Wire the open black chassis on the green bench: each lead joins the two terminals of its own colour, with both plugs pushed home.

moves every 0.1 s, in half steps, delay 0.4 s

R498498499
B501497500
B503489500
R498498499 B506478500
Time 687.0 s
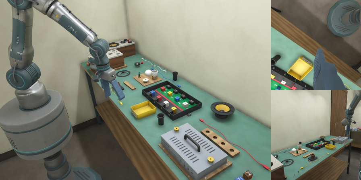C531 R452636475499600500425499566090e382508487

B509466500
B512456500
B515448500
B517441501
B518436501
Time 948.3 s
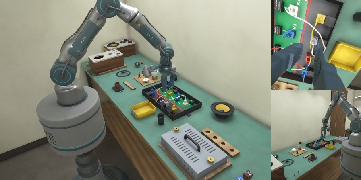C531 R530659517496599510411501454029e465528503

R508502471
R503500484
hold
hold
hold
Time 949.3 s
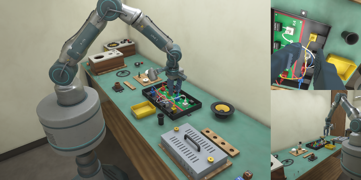C531 R537658501495599509411500454032e467530496

R499554502
R500544500
R500536500501500498497
R500530500
R499526502500502500497
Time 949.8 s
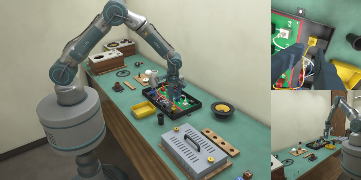C531 R537670502495599509411500454027e474537496

R501520503
R501514503
hold
R498500499
hold
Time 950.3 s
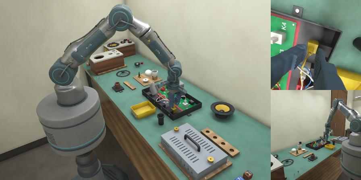C531 R537680502495599509411500454021e479543496

hold
R499498502500500500495
R501498503500500500479
hold
hold
hold
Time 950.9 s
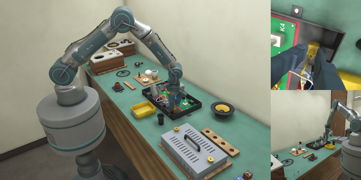C531 R538683502495599509411500455021e480545496

hold
R498504499
R497512501499500497500
R497518501495500496500
R497522501489500494500
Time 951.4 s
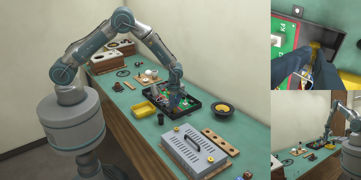C531 R539683503494599509411499455010e480545496

R497526501489500494500
R497530503491500495500
R497532501504500501500
R498534499514500509500
R498534499523500514500
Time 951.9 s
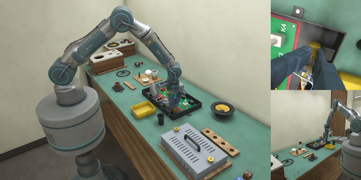C531 R539683503498600504411500454010e480545498

R498534499522500511500
R498534499511500506500
R496536501499500497500
R495538503488500492500
R495538503482500492500
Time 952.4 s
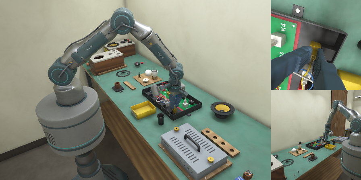C531 R539683503493599513411500454010e481547496

R497538503491500497500
R497538501501500503500
hold
hold
R497542501505500504500
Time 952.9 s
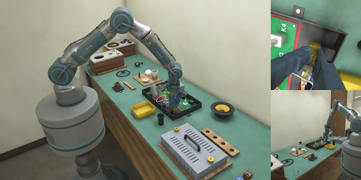C531 R539683503496600507411500454010e481546497

R496544501509500505500
R496546501500500500500
R495544503489500494500
R495534503492500497500
R496522501501500503500
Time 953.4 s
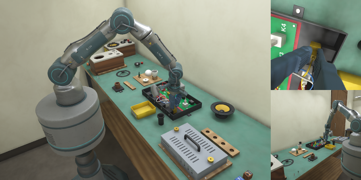C531 R539683503495599511411500454010e481547496

R496510501
R496498499501500503500
R496496499
R496494499
hold
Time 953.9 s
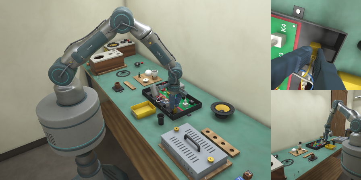C531 R539683503496600509411500454010e480546497

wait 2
R496494501500500500511
R496494499500500500512
R498480493
R503466484501500498508
R506448475
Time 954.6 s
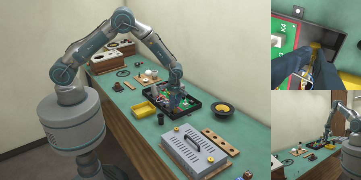C531 R539683503495599509411500454010e480545496

R505436466500500500513
R505424453
R502424444500500500521
R497432432
R493444426499500502527
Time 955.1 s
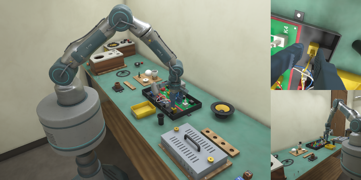C531 R540677500496599509411500454028e478542495

R490462429
R488478439500500500514
R488490454
R490494467
R493496483
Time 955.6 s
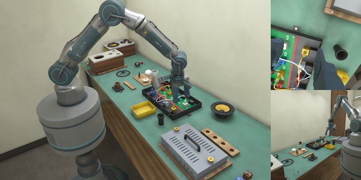C531 R540660485495599510411500454076e471534487

hold
hold
hold
hold
hold
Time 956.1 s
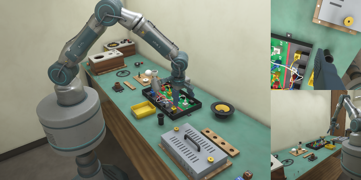C531 R539657474495599510411500454090e468533482

hold
hold
hold
hold
hold
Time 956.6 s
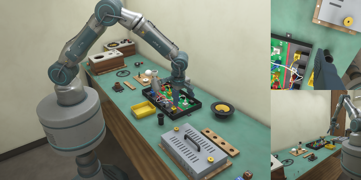C531 R539657474495599510411500454090e469533482

hold
hold
hold
hold
hold
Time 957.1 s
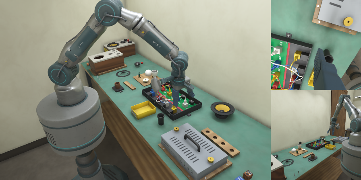C531 R539657474495599510411500454090e469533482

done
